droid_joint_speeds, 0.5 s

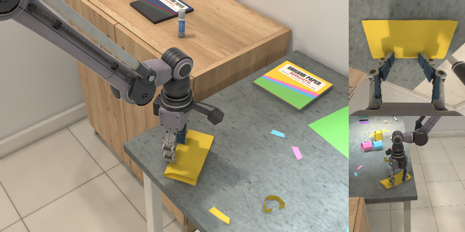R joints 3 52 143 0 90 -123, 522 -22 765, 1 1 -100, -86 -50 -1, 62. Camera 139 -493 1430, 46 57 -68, 78 -62 0

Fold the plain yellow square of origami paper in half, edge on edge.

[0.00, 0.05, 0.04, 0.00, 0.00, 0.00, 0.07]
